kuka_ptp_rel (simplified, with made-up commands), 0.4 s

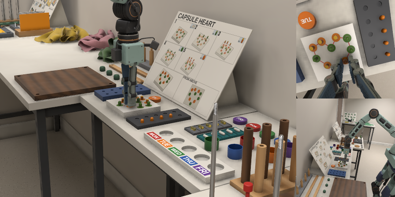R joints 22 53 17 99 -26 32 16, 534 -81 47, 1 0 -100, -9 -100 0, 16. Torso joints 437. Base. Camera -197 -1340 535, 51 80 -32, 84 -54 0

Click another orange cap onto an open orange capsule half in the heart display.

PTP_REL {A1 0.21, A2 -0.76, A3 0.26, A4 0.30, A5 0.25, A6 0.47, A7 -0.19}
